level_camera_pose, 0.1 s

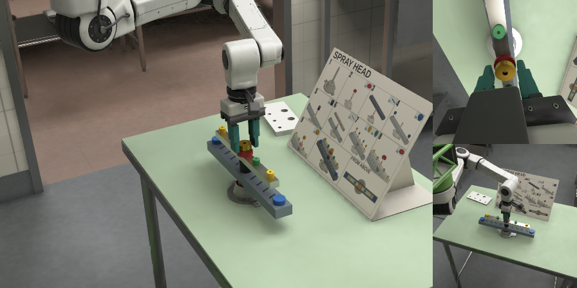R 17 791 1458, 0 100 0, 89 0 45, 42. Base. Camera 935, -3 47 88, 100 6 0
R504698614500600500589500545042 B500500500

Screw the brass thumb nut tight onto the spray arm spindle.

R504698615500600500589500546044
